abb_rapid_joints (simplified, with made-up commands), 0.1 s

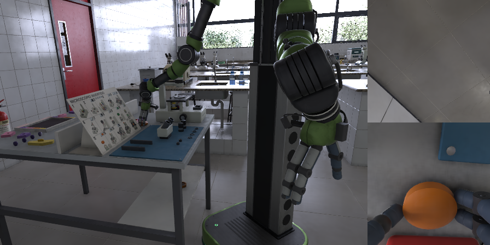R joints 51 18 45 -48 -50 -73, 356 -639 16, 17 -11 -98, 57 82 0, 52, tips 0 -35 145, 12 34 147, -12 35 147. L joints 41 33 50 -27 -113 -45, 443 593 176, 0 0 -100, -100 0 0, 126, tips 0 75 145, 12 -74 147, -12 -74 147. Torso joints 819. Base. Camera 889 856 438, -47 -84 -27, -87 50 -4
T_ROB_R: MoveAbsJ [50.5,17.5,44.6,-48.1,-50.1,-73.5], v10, fine, tool0;
T_ROB_R: g_MoveTo 52.1;
T_ROB_R: Set_thumb [0.0,-34.6,145.3];
T_ROB_R: Set_index [11.5,34.5,146.7];
T_ROB_R: Set_middle [-11.5,34.6,146.6];
T_ROB_L: MoveAbsJ [40.8,32.9,49.8,-27.0,-112.7,-44.6], v10, fine, tool0;
T_ROB_L: g_MoveTo 126.1;
T_ROB_L: Set_thumb [0.0,75.2,145.4];
T_ROB_L: Set_index [11.5,-74.1,146.5];
T_ROB_L: Set_middle [-11.5,-74.1,146.5];
Set_torso [818.8];
Set_base [0.0,0.0,0.0];

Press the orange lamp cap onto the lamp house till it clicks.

T_ROB_R: MoveAbsJ [50.6,17.7,44.0,-48.3,-49.8,-73.1], v30, fine, tool0;
T_ROB_R: g_MoveTo 35.4;
T_ROB_R: Set_thumb [0.0,-30.0,144.4];
T_ROB_R: Set_index [11.5,30.9,145.8];
T_ROB_R: Set_middle [-11.5,30.8,145.6];
Set_base [0.1,0.1,0.0];
